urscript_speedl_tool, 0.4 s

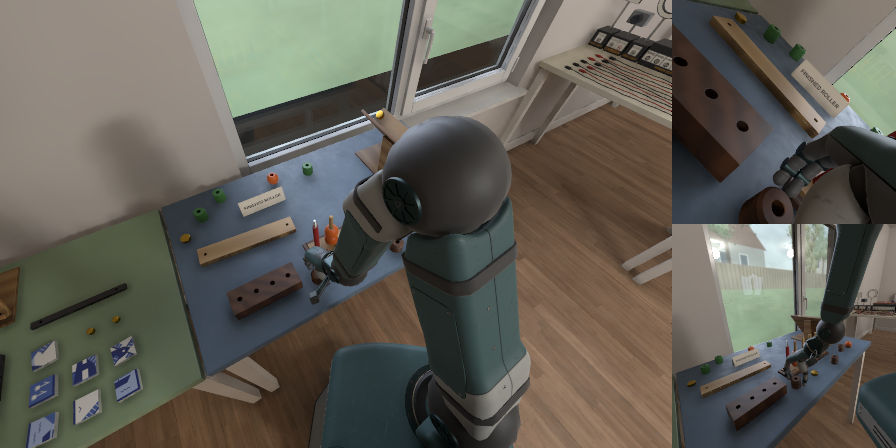R -49 713 343, 0 100 0, -56 0 83, 52, tips 15 13 124, 24 80 126, 6 80 125. Base. Camera 1530, 0 81 59, 100 0 0

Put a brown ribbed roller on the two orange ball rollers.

speedl(in_tool([0.000, -0.001, 0.002, 0.00, 0.00, 0.00]), a=5)
rq_move(140)
set_thumb([0.002, 0.014, 0.000])
set_index([0.000, -0.013, 0.000])
set_middle([0.000, -0.015, 0.000])
set_base([0.000, 0.000, 0.000])
